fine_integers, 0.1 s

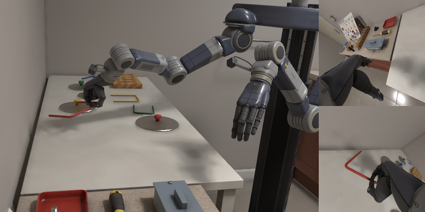R 566 -556 99, 0 -2 -100, -13 -99 2, 0, tips 17 37 105, 19 53 108, 6 45 62, -10 43 56, -22 42 51. L 566 -5 157, 0 0 -100, -100 0 0, 96, tips 15 12 123, 21 -106 124, 4 -106 125, -13 -107 122, -28 -104 102. Base. Camera 1490 235 487, -84 -47 -29, -51 86 7
56628,-55614,9858,31129,-1994,-5,0,1750,3727,10537,1893,5325,10797,631,4471,6232,-994,4320,5558,-2201,4155,5059,56586,-535,15727,22215,-22212,-53,9600,1504,1197,12309,2111,-10565,12424,401,-10619,12530,-1255,-10691,12154,-2815,-10436,10223,0,0,0

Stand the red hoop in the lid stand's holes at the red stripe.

56648,-55583,9870,31113,-1989,2,0,1968,5410,9485,2293,3637,9561,632,4473,6224,-1005,4341,5544,-2169,4154,5050,56596,-490,15725,22216,-22212,-46,9600,1501,1197,12309,2112,-10565,12424,401,-10619,12530,-1257,-10691,12154,-2816,-10436,10223,-54,-110,-31
